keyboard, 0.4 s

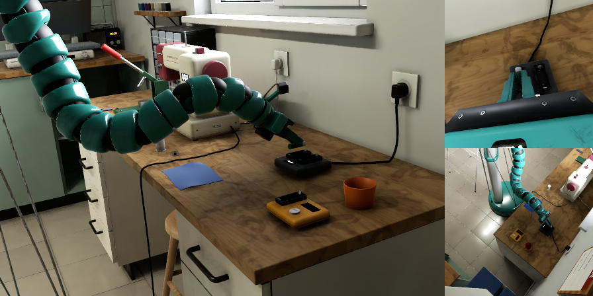R 165 390 1227, 67 66 34, 46 0 -89, 12. Camera 464, -2 31 95, 100 7 0

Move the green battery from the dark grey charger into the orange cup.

> d1 r4 s4 e1 x12
